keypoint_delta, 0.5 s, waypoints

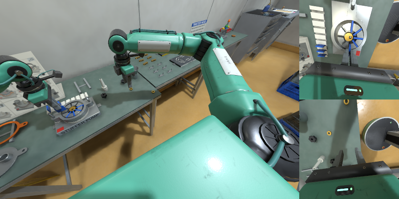R -119 361 418, 0 100 1, 60 0 -80, 38. L -446 394 284, 0 100 0, 56 0 -83, 5. Base. Camera 522, 0 77 64, 100 0 0

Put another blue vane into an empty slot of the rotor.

R500500498500499503501500504 L501513500498500506502500496 B500500500
